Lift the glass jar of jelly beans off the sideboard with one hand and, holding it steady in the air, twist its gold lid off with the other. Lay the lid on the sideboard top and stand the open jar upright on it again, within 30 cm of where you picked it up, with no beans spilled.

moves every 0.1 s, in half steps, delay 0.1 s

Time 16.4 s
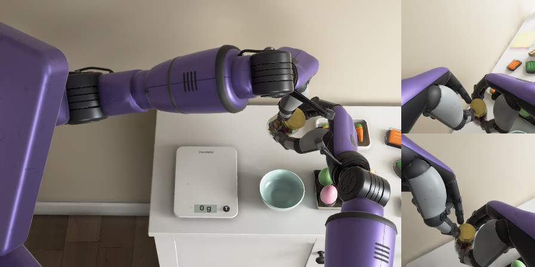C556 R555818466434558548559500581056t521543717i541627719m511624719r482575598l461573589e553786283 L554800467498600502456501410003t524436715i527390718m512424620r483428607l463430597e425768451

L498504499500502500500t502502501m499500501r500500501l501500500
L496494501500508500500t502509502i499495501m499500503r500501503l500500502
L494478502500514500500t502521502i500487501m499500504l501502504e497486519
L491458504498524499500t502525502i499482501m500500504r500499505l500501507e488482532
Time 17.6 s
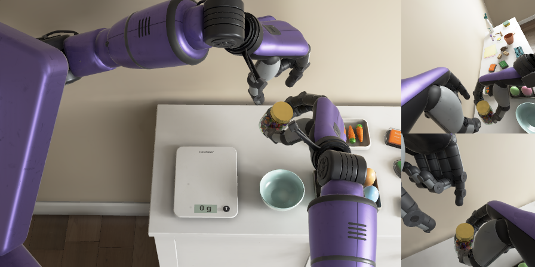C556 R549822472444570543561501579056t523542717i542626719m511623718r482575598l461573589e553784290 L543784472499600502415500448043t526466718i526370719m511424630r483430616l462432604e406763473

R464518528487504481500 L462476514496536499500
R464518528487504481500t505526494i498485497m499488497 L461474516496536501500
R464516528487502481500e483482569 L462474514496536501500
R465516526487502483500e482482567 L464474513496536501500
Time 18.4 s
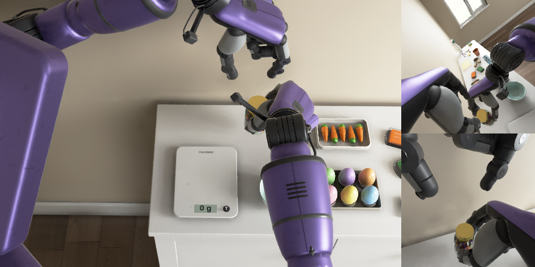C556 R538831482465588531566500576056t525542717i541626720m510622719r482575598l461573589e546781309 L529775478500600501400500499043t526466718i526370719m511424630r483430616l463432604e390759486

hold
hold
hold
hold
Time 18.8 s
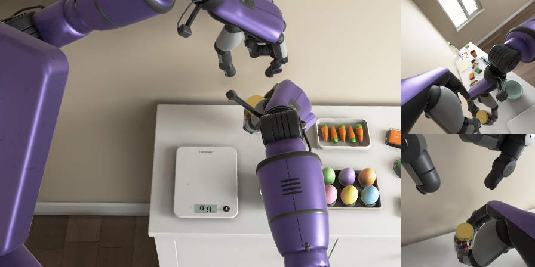C556 R537831483466589530566500575056t525542717i541626720m510622719r482575598l461573589e545781311 L528775478499600500400499502043t526466718i526370719m511424630r483430616l463432604e389758487

hold
R499498496
R499510496504498501500
R499522496509498504500
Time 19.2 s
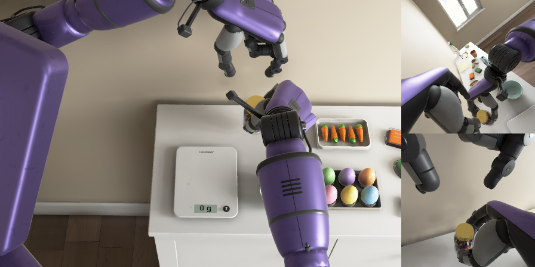C556 R537832483466589531566499576056t525542717i541626720m510622719r482575598l461573589e546781311 L528775478499600500400499502043t526466718i526370719m511424630r483430616l463432604e389758487

R499526496512500505500
R499522496509500504500
R499514496507500502500
R497508497
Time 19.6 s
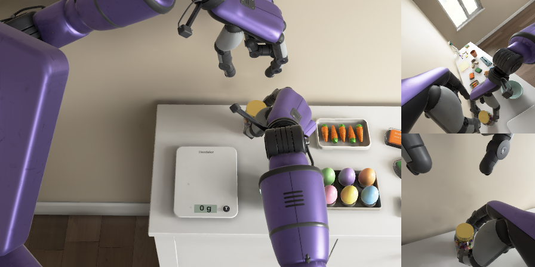C556 R537837483463586536564496576056t525542717i541626720m510622719r482575598l461573589e544785306 L528775478499600500400499502043t526466718i526370719m511424630r483430616l463432604e389758487

R497506497
hold
R499498498499502498500
hold
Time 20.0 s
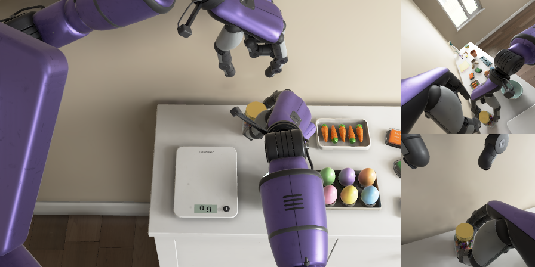C556 R537838483463585536565496576056t525542717i541626720m510622719r482575598l461573589e543786306 L528775478499600500400499502043t526466718i526370719m511424630r483430616l463432604e389758487

R498500499
hold
Rt502520496i499488498m500492498
Rt501507499i500496499m500497499
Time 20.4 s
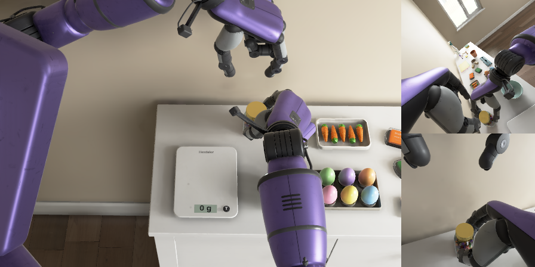C556 R537838483464586536565496576056t525542717i541626720m510622719r482575598l461573589e543786306 L528775478499600500400499502043t526466718i526370719m511424630r483430616l463432604e389758487

Rt500499500i500501500m500501500l500500501
Rt500498500i500502500m500502500l500500501
Rt500497500i500503500m500503500l501500500
Rt500496500i500504500m500504500l501500500
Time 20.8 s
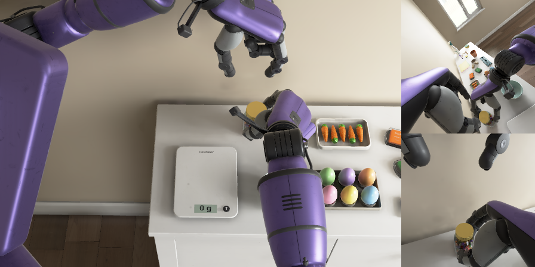C556 R537838483464586536565496576061t525539718i542628720m511624719r482575598l461573589e543786306 L528775478499600500400499502043t526466718i526370719m511424630r483430616l463432604e389758487

Rt500486500i500511500m500513500r500497507l502497506
Rt501487500r500498506l501499506
Rt501491500i500505500r500497512l502497510
Rl501498507
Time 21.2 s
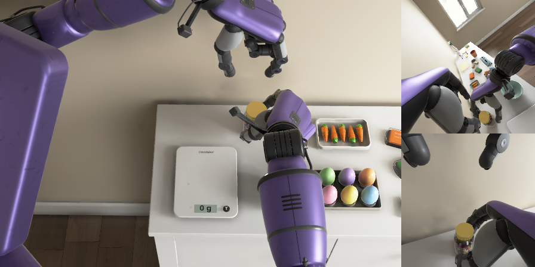C556 R537839483464586536565496576085t526527718i542639720m511637719r482573604l462571595e543786306 L528775478499600500400499502043t526466718i526370719m511424630r483430616l463432604e389758487

Rr500500506l500500505
Rr500500504l500500503
R498498499501500502500r500500504l501500503
R497502497507500513500l501499502
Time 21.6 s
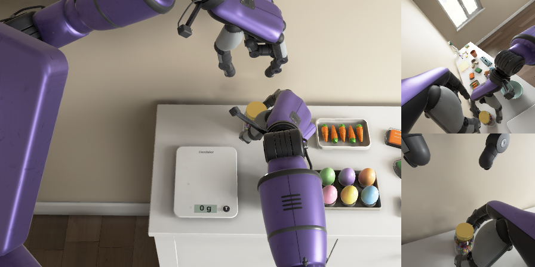C556 R537839483463586536565496576086t526526718i542638720m511638719r482571612l462570602e543786306 L528775478499600500400499502043t526466718i526370719m511424630r483430616l463432604e389758487

R499508496516498521500r500499503l501499502
R502512493519500526500
R504510493520502528500
R503508495522502529500
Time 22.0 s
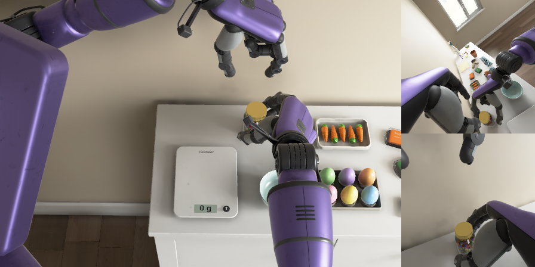C556 R536840483451575543565498576086t526526718i542638720m511638719r483570616l463568604e543789302 L528775478499600500400499502043t526466718i526370719m511424630r483430616l463432604e389758487

R503508495522502527500e497508495
R505506495516504521500e497504503
R505502495509504512500
hold
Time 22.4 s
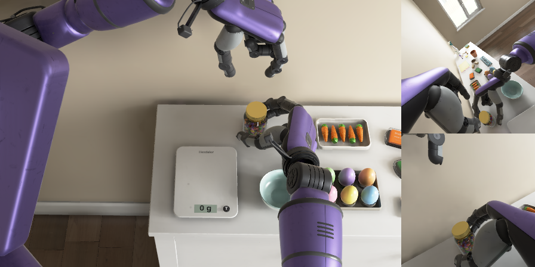C556 R536841484439559552565500576086t526526718i542638720m511638719r483570616l463568604e542792297 L528775478499600500400499502043t526466718i526370719m511424630r483430616l463432604e389758487

hold
hold
L498498499
Rt500504500i500495500m500497501
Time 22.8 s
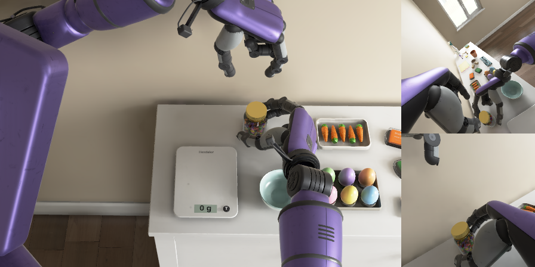C556 R537841484439558553565500576086t526526718i542638720m511638719r483570616l463568604e542792296 L528775478499600500400499502043t526466718i526370719m511424630r483430616l463432604e389758487

Rt500505500m500496501
Rt500505500i500494500m500496500
Rt500504500i500494500m500495500
Rt500504500i500494500m500495500
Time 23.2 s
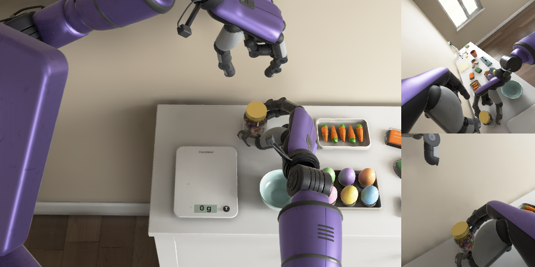C556 R536841484439558553565500576077t527530718i542632720m511634719r483570616l463568604e542792296 L528775478499600500400499502043t526466718i526370719m511424630r483430616l463432604e389758487

Rt500504500i500494500m500495500
Rt500504500i500494500m500495500
Rt500504500i500500499m500495500
Rt500504500i500501500m500495500
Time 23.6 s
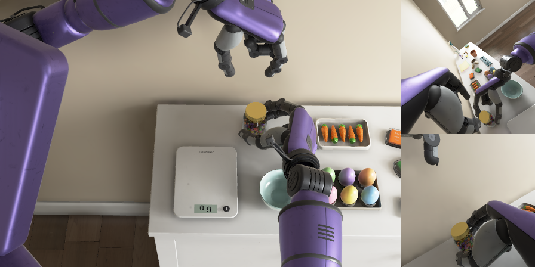C556 R537841484439559553565500576065t527535718i542625720m511627719r483570616l463568604e542792296 L528775478499600500400499502043t526466718i526370719m511424630r483430616l463432604e389758487

Rt500505500m500499500
Rt500508499i499494500m500496499r500500498l501500498
Rt501517496i499489498m500491497r500500495l501501495
Rt501525494i498486497m500487495r500500495
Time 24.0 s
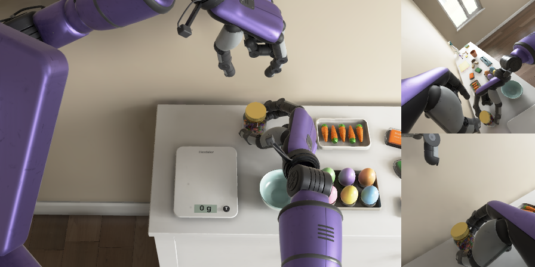C556 R536841484439559553565500576061t527538718i541624719m511626720r483570614l463569602e542792296 L528775478499600500400499502043t526466718i526370719m511424630r483430616l463432604e389758487

Rm500487496r500500495l501501496
Rt502525495i499487498m500486496r500501495l501501496
Rt502525495r500501495l501501496
Rr500501495l501501496
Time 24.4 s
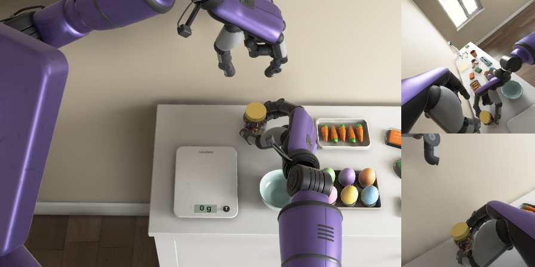C556 R536841484439559553565500576060t527538717i542623719m511625719r483571608l463570597e542792296 L528775478499600500400499502043t526466718i526370719m511424630r483430616l463432604e389758487

Rr500501495l500501496
hold
Rr499501495l500501496
R495494497
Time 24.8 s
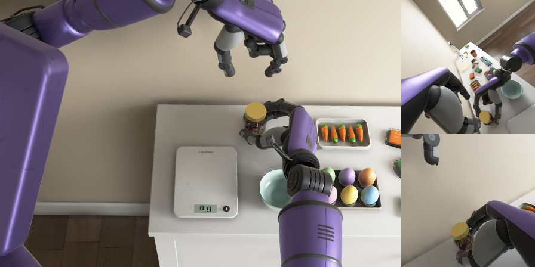C556 R537841484439558553565500576060t527538717i542623719m511625719r483571603l463571593e542792296 L528775478499600500400499502043t526466718i526370719m511424630r483430616l463432604e389758487

Rr499502497l500501497
hold
Rr500503498l500501499
hold
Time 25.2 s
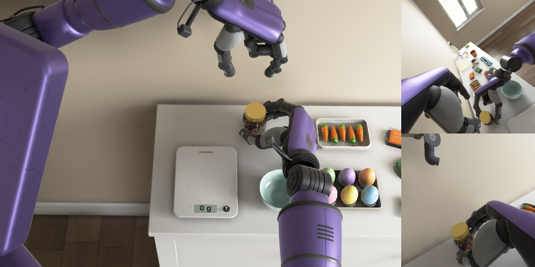C556 R536841484439559553565500576060t526538717i542623719m511625719r482573599l462572590e542792296 L528775478499600500400499502043t526466718i526370719m511424630r483430616l463432604e389758487

R497490497 L503498495500504500500
R497480497 L514500490500512500500
R498466499 L527502485500520500500
R498452499 L534502481500524500500
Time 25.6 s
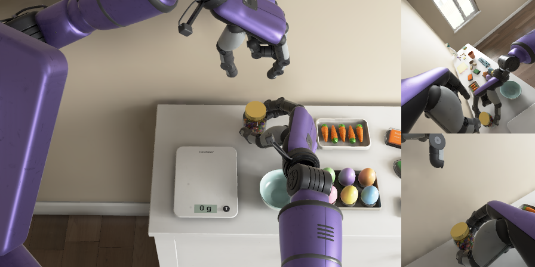C556 R537839484439559553566500575060t526538717i542623719m511625719r483575598l461573589e542792296 L530775477499600500400499508043t526466718i526370719m511424630r483430616l463432604e390758486

R499438496 L540502479499526498500
R500426492 L540502479501526496500
R510428483 L540504477501526496500
R525438471500494500500 L540502479501526496500
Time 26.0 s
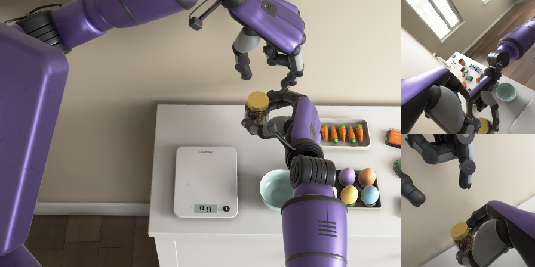C556 R538826483440559554566500575060t526538717i542623719m511625719r483575598l461573589e545791295 L539777473498600500404498529043t526466718i526370719m511424630r483430616l463432604e399754483

R539456459501490502500e544458493 L540504479499528496500
R547474450501488502500 L540504479501526496500
R550486448501488502500 L538510480501526496500
R548488448501490502500t503526494r499501499 L538520478501524496500
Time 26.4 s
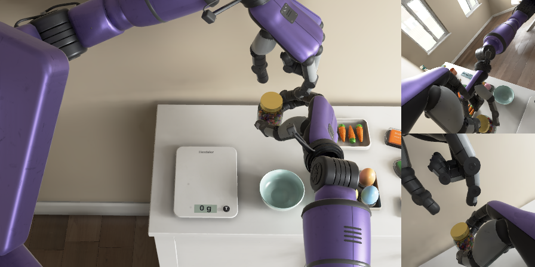C556 R546818474438559551563499578060t526538717i542623719m511625719r483575598l461573589e553785288 L548779470498600500413498549043t526466718i526370719m511424630r483430616l463432604e410748479

R543490458499492502500 L528532482501518496500
R529492470499494502500 L514548490501508496500
R516494481 L501546498
L494538500501498496500
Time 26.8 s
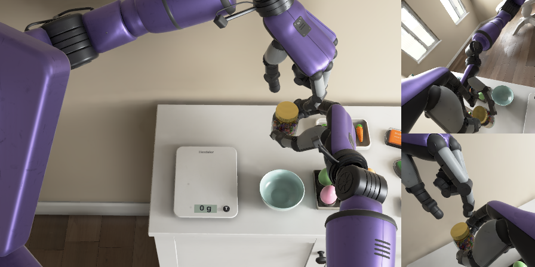C556 R554817466435558548559500581060t526538717i542623720m511625719r482575598l461573589e557782282 L553787467498600500420499560043t526466718i526370719m511424630r483430616l463432604e417747474

R499496496 L496520499
hold
L498498499
hold
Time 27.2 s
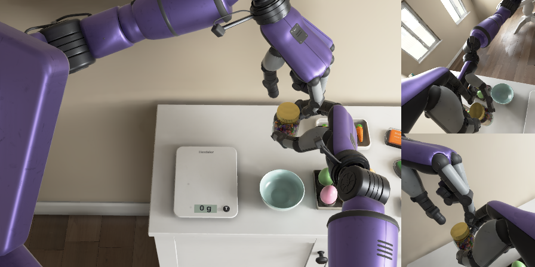C556 R555817466434558548559500581060t526538717i542623720m511625719r482575598l461573589e557782282 L553791467500600500419500559043t526466718i526370719m511424630r483430616l463432604e416751473

hold
hold
hold
R499498498t504526495
hold
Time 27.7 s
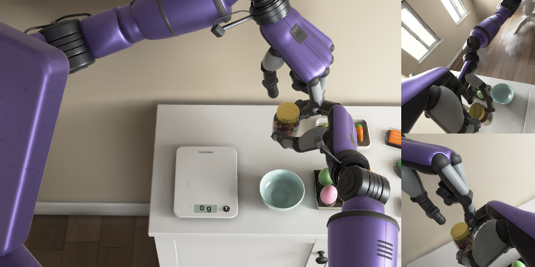C556 R555817466434558548559500581060t526538717i542623720m511625719r482575598l461573589e557782282 L553791467500600500419500559043t526466718i526370719m511424630r483430616l463432604e415751473

hold
hold
L497510497
L499524496
L499532498498500501500
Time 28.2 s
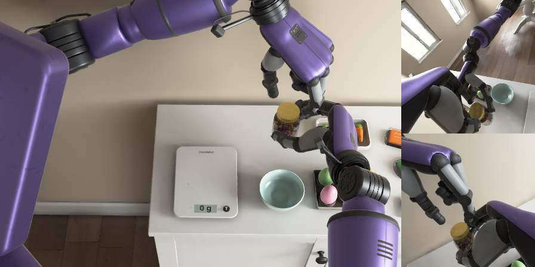C556 R555817466434558548559500581060t527538718i542623720m511624719r482575598l461573589e557782282 L553793467500600500419500559043t526466718i526370719m511424630r483430616l463432604e415752473

L498528499
L498522499
L497520497
L497514497
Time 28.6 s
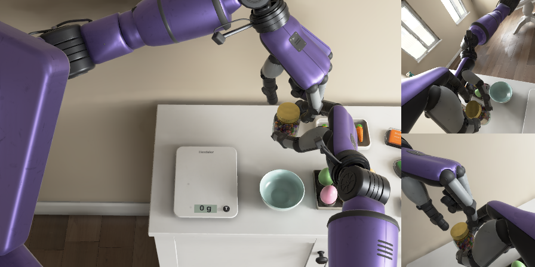C556 R555817466434558548559500581060t527538718i542623720m511624719r482575598l461573589e557782282 L553799467499600499419500559043t526466718i526370719m511424630r483430616l463432604e415754472

L497510497
hold
L498498499
hold
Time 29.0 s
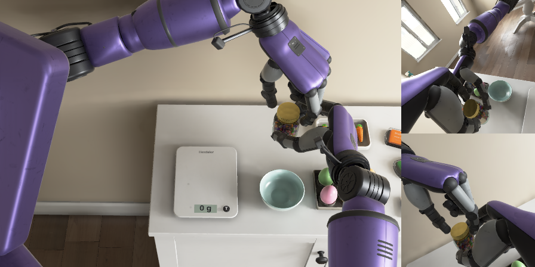C556 R555817466434558548559500581060t527538718i542623720m511624719r482575598l461573589e557782282 L553802467499600499419500559043t526466718i526370719m511424630r483430616l463432604e414756472

hold
Lt500492500i500504500
Li500505500
Lt500492500i500505500
Lt500494500i500505500
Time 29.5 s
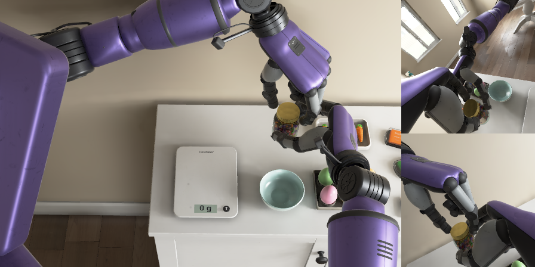C556 R555817466434558548559500581060t527538718i542623720m511624719r482575598l461573589e557782282 L553801467500600499419500559036t526461718i527372720m511424630r483430616l463432604e414756472

Lt500499500i500505500
Li500505500
Lt500495499i500504499
Lt501484497i501512497m500500496r500499496l501499497
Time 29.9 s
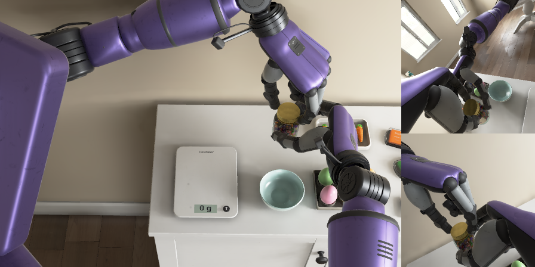C556 R555817466434558548559500581060t527538718i542623720m511624719r482575598l461573589e557782282 L553801467500600499419500559032t526458718i527377720m511424630r483430616l463432604e414756472

Lt502474494i502521495m500501494r500500495l501499495
Lt502472493i503524494r500500495
L498496499500496500500m500500494r500500495l501499496
L498496499500478500500t502474494m500500494r500500495l501499496
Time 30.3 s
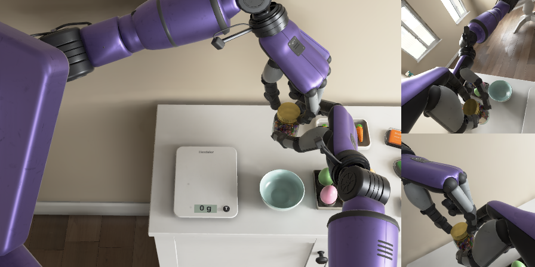C556 R555817466434558548559500581060t527538718i542623720m511624719r482575598l461573589e557782282 L553801467499600499419500559028t526455717i527378719m511425624r483430611l463431599e414756472

L497496497500456500500m500500494r499499495l501499496
L497496497502442499500i502524494m500500495r499499495l500499496
L497496497501436498500t508475494m500500495r499499495l500499496e480540489
L499496498502432499500m500500495r500499495l500499496
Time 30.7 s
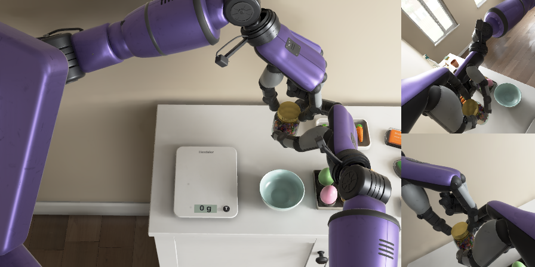C556 R555817466434558547558500581059t527539717i542624720m511625720r482575598l461573589e557782283 L553801467499600499404500528027t520454717i528379719m511424617r483429604l463429594e408761473

L499496498502430499500t512475494m500499495r500499496l500499496
Rt504524495i498486497 L499496498502430501500t513475494r500498497l500499497
L499496496503426503500m500498497l500498498
L500496494503424505500t506474494m500498498r499497498l500499499
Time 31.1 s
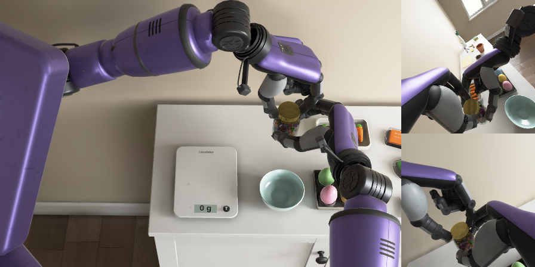C556 R555817466434558547558500581059t527539717i542624720m511625719r482575598l461573589e557781283 L553801467501600497403501474027t527455717i527379719m511423611r483428599l462428590e404770469

L500496492503420505500
L500496492505418505500
L500496494506426507500
L502496493506440509500e579460453
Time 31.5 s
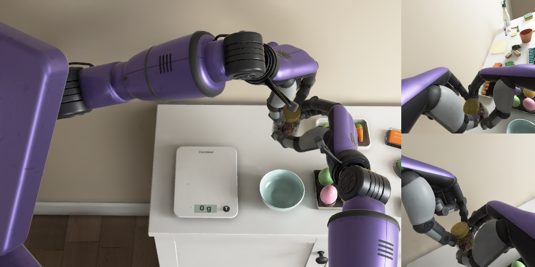C556 R555817466434558548559500581059t528539717i542624720m511625719r482575598l461573589e557782282 L553801467503600497437500423028t528455717i526379719m511421610r482426598l461427589e413774459

L500496494504464509500t502474494r500499499
L499496496504488507500
L499494496503500505500
L498494499
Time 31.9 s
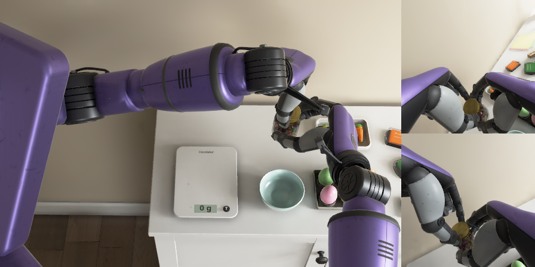C556 R555817466434558548559500581059t528539717i542624720m511625719r482575598l461573589e557782282 L553801467501600499457499410028t528455717i526379719m511421610r482425598l461427589e422770452

Lt502477494i503521495e509486502
Lt500490498i501509498
Lt500501500i500499500
Lt500502500i500498500
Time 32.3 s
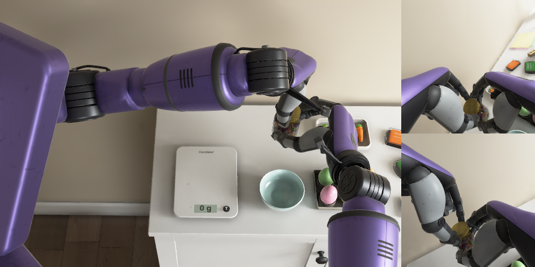C556 R555817466434558548559500581059t528539717i542624720m511625719r482575598l461573589e557782282 L553801467500600499456499410029t528455718i526378719m511421610r482425598l461427589e423769453

Lt500503500i500498500
Lt500503500i500497500
Lt500508500i500494500m500502507r500501503l500501503
Lt499507500i500495500m500503512r500504511l501504509
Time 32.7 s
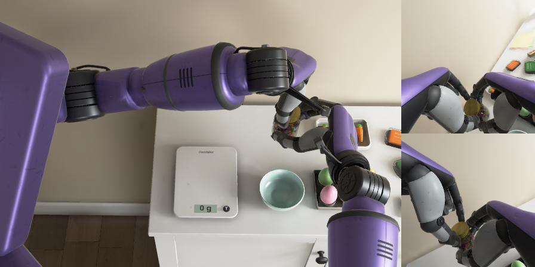C556 R555817466434559548559500581059t528539717i542624720m511625719r482575598l461573589e557782282 L553801467500600499456499410035t528459718i526374719m511421610r482425598l461427589e423769453

Lt499505500i500499500m500502515r500501509l501503506
Li500501500m500500511r500501505l501503509
Lm500499508r501503506l501501507
L498496499500516500500r500503506l501501507
